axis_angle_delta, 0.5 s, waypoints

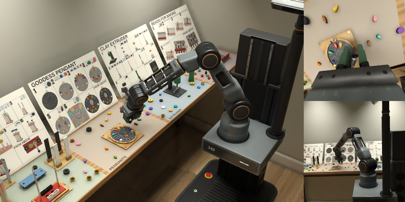R 363 -408 852, -9 -41 -91, -98 20 0, 21. Base. Camera 1399 518 1879, -66 -50 -56, -60 80 0

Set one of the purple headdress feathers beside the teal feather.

position: 9.3 -1.4 -1.4; rotation: -0.02 -0.04 1.00 5.8; gripper: 1.9
base: 0.0 0.0 0.0
